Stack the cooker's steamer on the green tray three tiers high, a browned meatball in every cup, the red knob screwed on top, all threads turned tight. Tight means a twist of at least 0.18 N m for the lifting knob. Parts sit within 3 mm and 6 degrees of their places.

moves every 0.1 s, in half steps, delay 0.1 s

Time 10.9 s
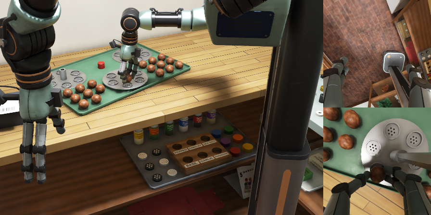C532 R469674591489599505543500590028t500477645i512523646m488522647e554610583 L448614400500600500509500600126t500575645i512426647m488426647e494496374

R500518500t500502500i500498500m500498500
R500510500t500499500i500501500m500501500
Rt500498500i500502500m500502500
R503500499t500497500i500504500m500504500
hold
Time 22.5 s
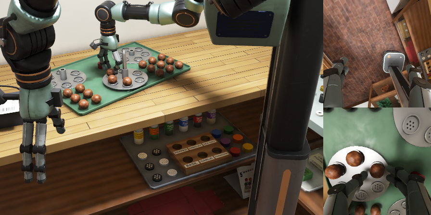C532 R451672611500600500430500571042t500470646i512529647m488529647e525605585 L448614400500600500509500600126t500575645i512426647m488426647e494496374

R508402546499494502500
R515414572496488502500
R529442595496482502500
R543472606495478504500
R561496608495474504500
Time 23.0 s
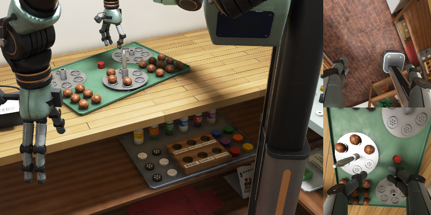C532 R456652632498600498421500562044t500469646i512530647m488530647e531592602 L448614400500600500509500600126t500575645i512426647m488426647e494496374

R573514597495474504500
R587528583495474504500
R596536569495474504500
R602542552496476502500
R610548540496476502500
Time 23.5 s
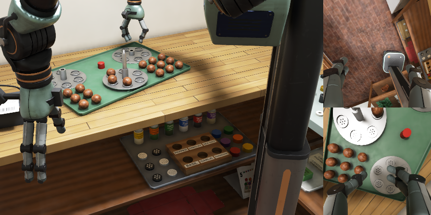C532 R475659651496600492410500543044t500469646i512530647m488530647e539585609 L448614400500600500509500600126t500575645i512426647m488426647e494496374

R612550522496478502500
R605548511496482502500
R585544501497486501500
R555532495498490499500
R528518494
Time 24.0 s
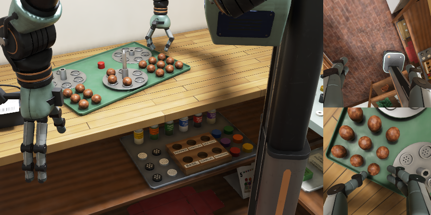C532 R502672656497599488404500527044t500469646i512530647m488530647e555579613 L448614400500600500509500600126t500575645i512426647m488426647e494496374

R510506495500500500500
R502498497
hold
hold
hold
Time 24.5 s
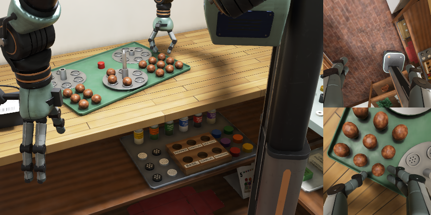C532 R503673655497599488404500527044t500469646i512530647m488530647e556579613 L448614400500600500509500600126t500575645i512426647m488426647e494496374

R502498497
R500498496
hold
hold
hold
R503516499
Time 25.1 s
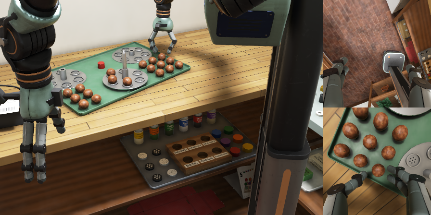C532 R502673655497599488404500527044t500469646i512530647m488530647e556579613 L448614400500600500509500600126t500575645i512426647m488426647e494496374

R500536500t500501500i500499500
R498538499t500505499i500496499m500497499
R499524497t500504500i500496500m500497500
R501512498t500511500i500488500m500489500
R503504499t500511500i500488500m500489500
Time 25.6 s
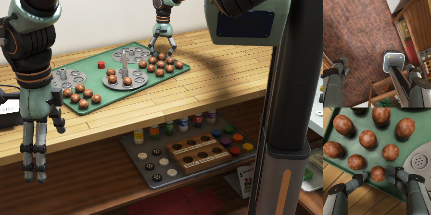C532 R502681655497599488404500527037t500473645i512527647m488527646e551586609 L448614400500600500509500600126t500575645i512426647m488426647e494496374

Rt500511500i500489500m500489500
Rt500502499i500499499m500500499
Rt500505497i500497497m500498498
R501496498t500508496i500494497m500495498
R500474496m500495498
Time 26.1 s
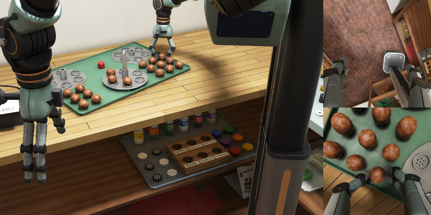C532 R502681655497599488404500527030t500476646i512523647m488523647e551586609 L448614400500600500509500600126t500575645i512426647m488426647e494496374

R499450487500504500500t500509497i500492498m500493498
R487442461502514501500
R471448431499524502500t500508498
R450464408497536501500
R429480399497544501500
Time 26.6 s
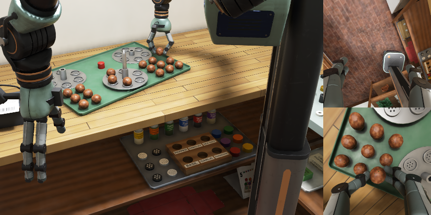C532 R499671648496599489407500536028t500478645i512523646m488523646e559575615 L448614400500600500509500600126t500575645i512426647m488426647e494496374

R414494409500548500500
R402502420499550502500
R394510436499548502500
R393514448499544502500
R416518467500534500500
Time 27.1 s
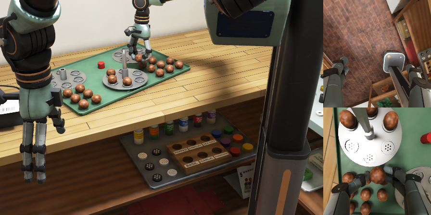C532 R476670626491599491429500571028t500477645i512522646m488523646e554589607 L448614400500600500509500600126t500575645i512426647m488426647e493496374

R446520484500522500500
R476514494
R494504498
R503498499
hold
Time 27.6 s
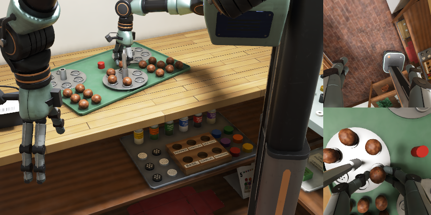C532 R462674621490599492443501582028t500477645i512522646m488523646e541599597 L447614400500600500509500600126t500575645i512426647m488426647e494496374

R503498499
R500508500
R497518501t500506498i500495499m500496499
R498518499t500502500i500498500m500498500
R503508499t500499500i500501500m500501500
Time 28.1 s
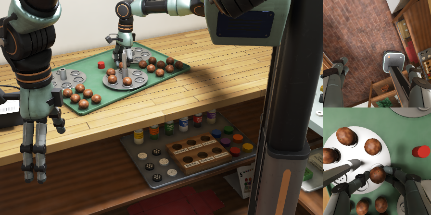C532 R462676621490599492443500582028t500477645i512522646m488523646e540600596 L448614400500600500509500600126t500575645i512426647m488426647e494496374

Rt500498500i500502500m500502500
Rt500497500i500503500m500503500
Ri500503500m500503500
R503494499501502498500t500497500i500503500m500503500
R506480502501504498500t500495500i500504500m500504500
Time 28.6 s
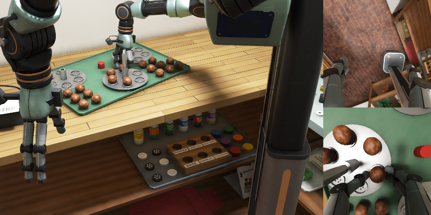C532 R462677621490599493443500582034t500474646i512526647m488526646e540601596 L448614400500600500509500600126t500575645i512426647m488426647e494496374

R515466510501512498500
R541466529503528495500
R565472547505546492500
R577484554505556489500
R575494553503556488500
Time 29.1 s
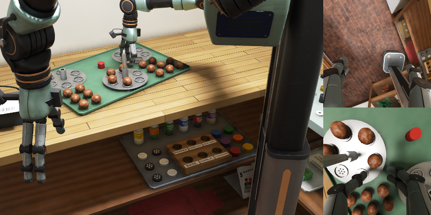C532 R469671627493600497460500592043t500469646i512529647m488530646e547595602 L448614400500600500509500600126t500575645i512426647m488426647e494496374

R556508539502542489500
R532514523502526494500
R513510509
R506502502
R504498498500500500500
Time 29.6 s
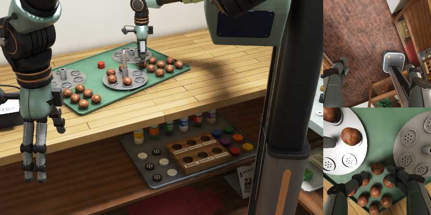C532 R481673636499600500492500600043t500469646i512529647m488530646e552590606 L448614400500600500509500600126t500575645i512426647m488426647e494496374

hold
R503500499
R500518500
R500536500t500501500i500499500
R501538498m500499500
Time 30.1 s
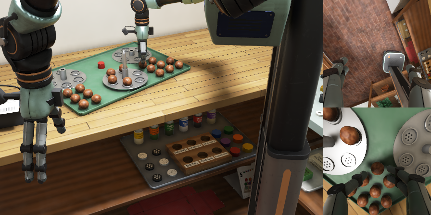C532 R482674636500600500492500600043t500469646i512529647m488530646e551591605 L448614400500600500509500600126t500575645i512426647m488426647e494496374

R501526498501500498500
R504512498t500501500
Rm500499500
R503498499
Rt500505500i500495500m500496500
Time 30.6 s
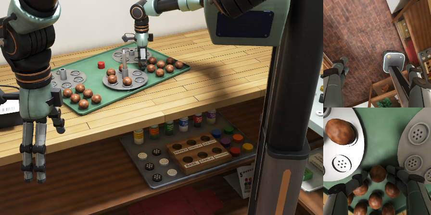C532 R482681636501600500492500600041t500470646i512529647m488529646e549595602 L448614400500600500509500600126t500575645i512426647m488426647e494496374

R501500498t500513500i500487500m500488500
hold
Rt500505500i500495500m500492500
Rt500503498i500497498m500501499
Rt500507496i500494497m500499498
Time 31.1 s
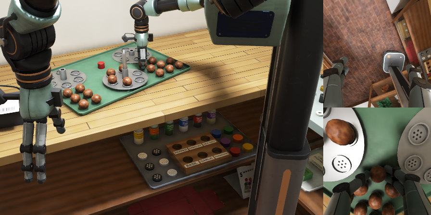C532 R482681636500600500492500600030t500476647i512524648m488522647e548595602 L448614400500600500509500600126t500575645i512426647m488426647e494496374

Rt500507497i500495497
Rt500508498i500492498m500496499
Rm500495499
hold
R501494498
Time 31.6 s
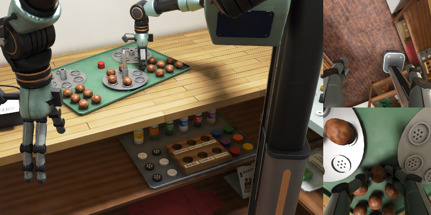C532 R482681636500600500492500600029t500477646i512524647m488522646e548595602 L448614400500600500509500600126t500575645i512426647m488426647e494496374

R501478491
R496460476
R486456444
R481464416
R482480414
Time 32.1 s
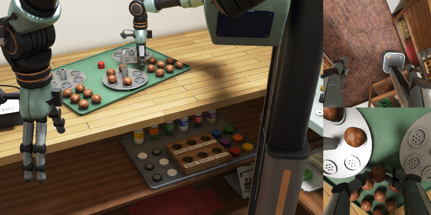C532 R479674628500600501492499600029t500477646i512524647m488522646e552594603 L448614400500600500509500600126t500575645i512426647m488426647e494496374

R486496434
R491506463
R497508486
R501504498
R503500502499500502500
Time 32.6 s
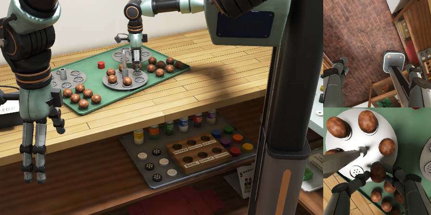C532 R477674616501600500492500600029t500477646i512524647m488522646e552598599 L448614400500600500509500600126t500575645i512426647m488426647e494496374

hold
hold
R501508498
R500518500t500506498i500494498m500498499
R500518500t500502500i500498500m500499500
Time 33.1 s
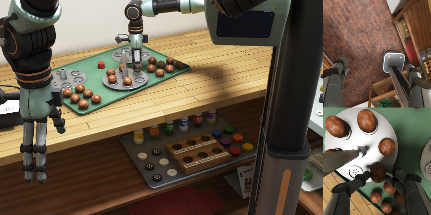C532 R477676617500600500492500600029t500477646i512524647m488522646e552599598 L448614400500600500509500600126t500575645i512426647m488426647e494496374

R503510499t500499500i500501500m500501500
Rt500498500i500502500m500502500
Rt500497500i500503500m500504500
Rt500497500i500503500
R503494499t500497500i500503500m500503500
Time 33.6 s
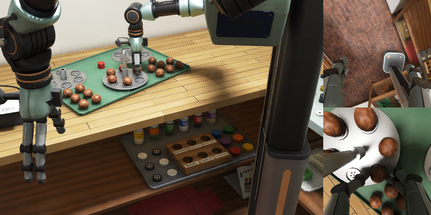C532 R477678617500600500492500600034t500474646i512526647m488525646e552600598 L448614400500600500509500600126t500575645i512426647m488426647e494496374

R507478504t500495499i500504499m500504500
R517462511
R542464527
R565474540t500499500i500501500
R565490540
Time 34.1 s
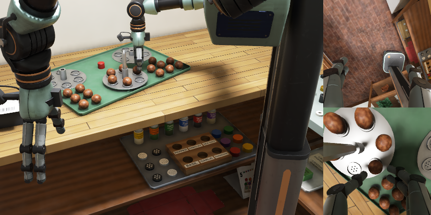C532 R482672621500600500492500600044t500469645i512530646m488529646e559588607 L447614400500600500509500600126t500575645i512426647m488426647e494496374

R550504530
R528512516
R511510505i500499500
hold
hold
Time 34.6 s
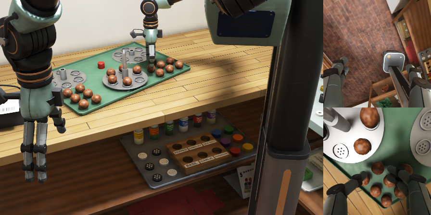C532 R491673626500600500492500600044t500469645i512530647m488529646e562582610 L448614400500600500509500600126t500575645i512426647m488426647e494496374

hold
hold
hold
hold
R502498501
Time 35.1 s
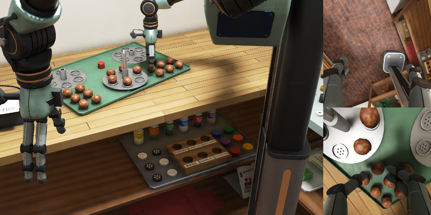C532 R491673626500600500492500600044t500469645i512530647m488529646e562582610 L448614400500600500509500600126t500575645i512426647m488426647e494496374

hold
R500498500
hold
R503498499
R503502499
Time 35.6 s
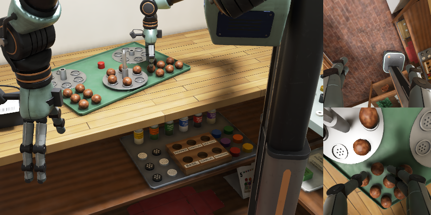C532 R491673626500600500492500600044t500469645i512530647m488529646e562582610 L448614400500600500509500600126t500575645i512426647m488426647e494496374

R503518499
R503534499
R502536497t500504500i500497500m500497500
R501526498t500502500i500498500m500499500
R503512499t500503500i500497500m500498500
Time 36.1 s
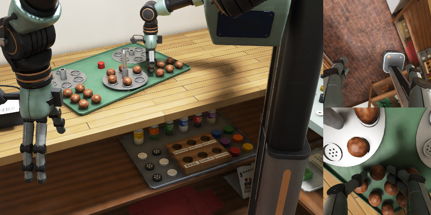C532 R491680626500600500492500600040t500471645i512528647m488528646e561590605 L448614400500600500509500600126t500575645i512426647m488426647e494496374

Rt500499500i500500501m500500501
R503498499i500501500m500500501
Rt500504500i500496500m500496500
Rt500512500i500487499m500487499
Rm500487499
R501500498t500503500i500499500m500499500
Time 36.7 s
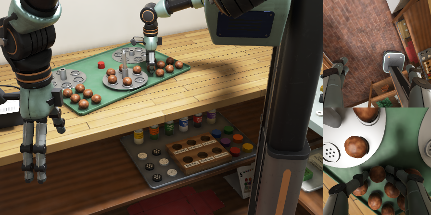C532 R491681626500600500492500600033t500474646i512525647m488525647e561590605 L448614400500600500509500600126t500575645i512426647m488426647e494496374

Rt500503498i500499499m500499499
Rt500507497i500496498m500497498
Rt500508497i500493498m500494498
Rm500494498
Rt500509497i500492498m500492498
R503498499
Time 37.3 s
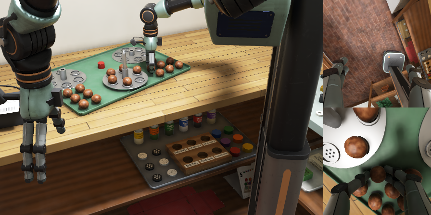C532 R491681626500600500492500600029t500477645i512523647m488523646e561590605 L448614400500600500509500600126t500575645i512426647m488426647e494496374

R503494499
R498476492500498500500
R493456481500496500500
R482442455500490500500
R471438427500486500500
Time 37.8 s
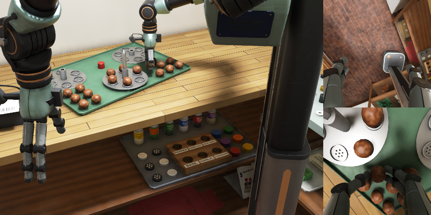C532 R489673622500600500488500599029t500477645i512523647m488522646e562586608 L448614400500600500509500600126t500575645i512426647m488426647e494496374

R464452412500484500500
R462470411500482500500
R471500431500486500500
R482524455498490499500
R494534477
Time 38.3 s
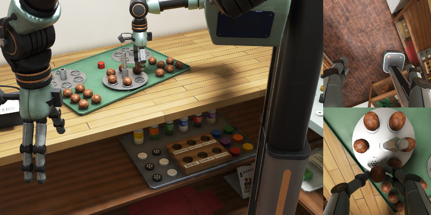C532 R480670603500600500475500597028t500477645i512523647m488522646e559597599 L448614400500600500509500600126t500575645i512426647m488426647e494496374

R500530493
R503520499
hold
hold
hold
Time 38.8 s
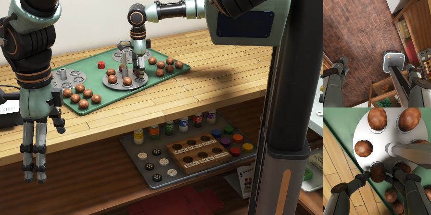C532 R480674602500600500475500597028t500477645i512523647m488522646e558601595 L448614400500600500509500600126t500575645i512426647m488426647e494496374

R500508500
R500518500t500506498i500494498m500495499
R500518500t500502500i500498500m500498500
R501510498t500499500i500501500m500501500
R503502499t500498500i500502500m500502500
Rt500497500i500504500m500504500
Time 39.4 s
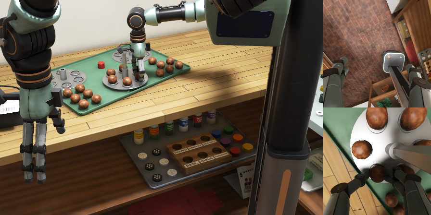C532 R480678602501600500475500597031t500475646i512524647m488523647e557603593 L448614400500600500509500600126t500575645i512426647m488426647e494496374

hold
R503494499t500501500i500501500m500500499
R503484499t500501500i500499500m500499500
R502468501
R499440502
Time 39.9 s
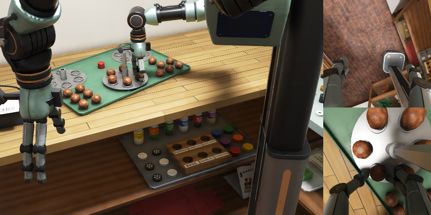C532 R480675602500600500475500597034t500474646i512526647m488525646e558601595 L448614400500600500509500600126t500575645i512426647m488426647e494496374

R496412502501502503500
R487392508500506504500
R473390516498510506500
R447404527497518512500
R422426533496526517500
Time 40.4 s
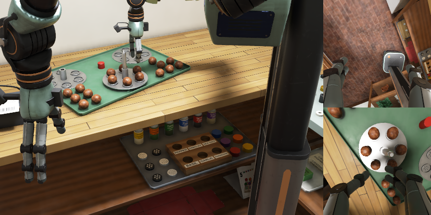C532 R475651604496600500480499598034t500474646i512525647m488525647e555584610 L448614400500600500509500600126t500575645i512426647m488426647e494496374

R401456536496534521500
R391486532498538525500
R388508525503538525500
R385522519504540527500
R388534511505538525500
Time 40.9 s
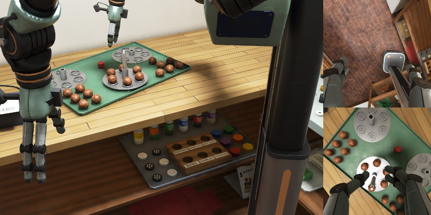C532 R450645612479598501509500600034t500474646i512525647m488525647e542594603 L448614400500600500509500600126t500575645i512426647m488426647e494496374

R388542504508538524500
R388546497511536524500
R391550491512536522500
R397556486512534522500
R403558480511532519500
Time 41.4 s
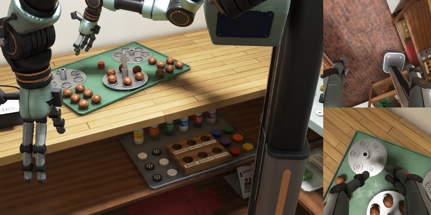C532 R419656614462591517542500591034t500474646i512525647m488525647e518605582 L448614400500600500509500600126t500575645i512426647m488426647e494496374

R428552479510524514500
R454540482508516510500
R482524491
R498508496
hold
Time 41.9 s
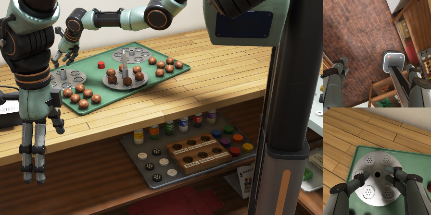C532 R402668610457585530558500581034t500474646i512525647m488525647e502602569 L447615400500600500509500600126t500575645i512426647m488426647e494496374

hold
R503522499502500501500t500501500i500499500m500499500
R501544498t500505499i500496499m500496499
R502544497t500503500i500496500m500497500
R503526499t500505499i500495499m500496499
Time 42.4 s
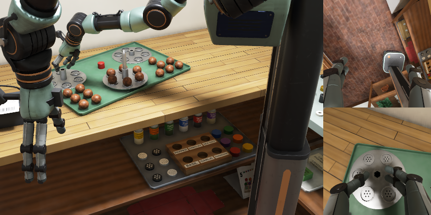C532 R402674610457585531558500581030t500476645i512523647m488523646e499600568 L448614400500600500509500600126t500575645i512426647m488426647e494496374

R504510500t500502500i500497500m500498500
R506504502t500504500i500495500m500495500
hold
Rt500504500i500495500m500496500
Rt500500501i500499500m500498500
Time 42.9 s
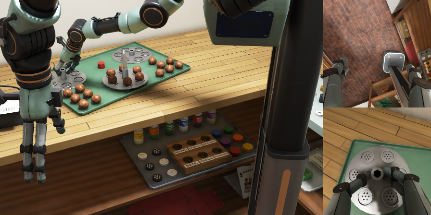C532 R402676610457585531558500581021t500481645i512518647m488518647e499599567 L448614400500600500509500600126t500575645i512426647m488426647e494496374

Rt500508497i500494498m500494498
Rt500515494i500488496m500489496
R503494499t500520491i500484494m500485494
R503482499i500485494
R503464499t500519491i500485494m500485494
R510436499
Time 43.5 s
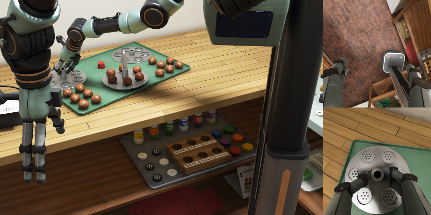C532 R402674610457585531558500581015t500484644i512514646m488517646e500601568 L447614400500600500509500600126t500575645i512426647m488426647e494496374

R520412499t500518492i500488495m500484494
R540402497500502500500i500489496
R560406496500504500500
R577416495500506500500
R590428494500508500500
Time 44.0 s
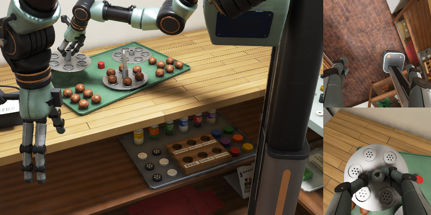C532 R414651609457584532560500580014t500484644i512514646m488517646e517608574 L448614400500600500509500600126t500575645i512426647m488426647e494496374

R597440494500508500500
R599448495500508500500
R603456495500508500500
R606462495498508499500
R609468494498508499500
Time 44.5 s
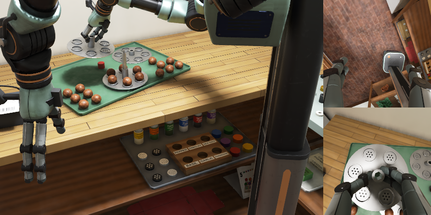C532 R440639607459584535566500575014t500484644i512514646m488517646e542607589 L448614400500600500509500600126t500575645i512426647m488426647e494496374

R607474493500508500500
R607488493500508500500
R599502495498508499500
R570518495
R534528496
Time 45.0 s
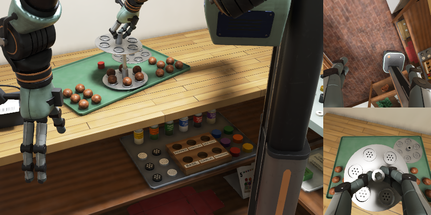C532 R465638606462584538570500571014t500484644i512514646m488517646e562583609 L448614400500600500509500600126t500575645i512426647m488426647e494496374

R510522499
hold
R503498499
hold
hold
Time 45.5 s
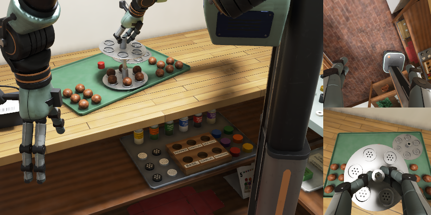C532 R465641606462585537570500571014t500484644i512514646m488517646e563585608 L448614400500600500509500600126t500575645i512426647m488426647e494496374

hold
R503498499499494494500
R501502503499480483500
R498504503499474480500
R500506500
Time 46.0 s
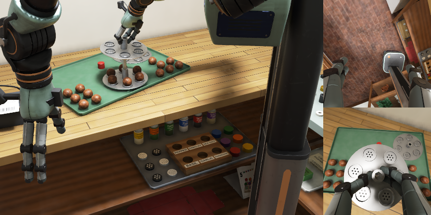C532 R465642606466588533561494579014t500484644i512514646m488517646e562584609 L448614400500600500509500600126t500575645i512426647m488426647e494496374

R503506499499496497500
R504508498
R504508498
R503508499
R503508499
